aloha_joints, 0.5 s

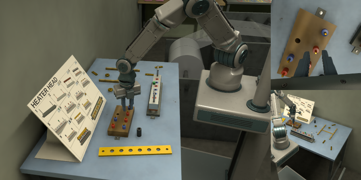R joints -59 43 -35 112 39 37 48, 463 241 75, 1 -1 -100, -77 -64 0, 24. Torso joints 550. Base. Camera 162 1023 702, 27 -80 -54, -95 -32 -1
[-1.021, 0.744, -0.613, 1.963, 0.685, 0.648, 0.844, 0.22, 0.550, 0.000, 0.000, 0.000]

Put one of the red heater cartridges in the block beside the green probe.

[-0.990, 0.782, -0.578, 1.959, 0.729, 0.617, 0.794, 0.22, 0.549, 0.000, 0.000, 0.000]
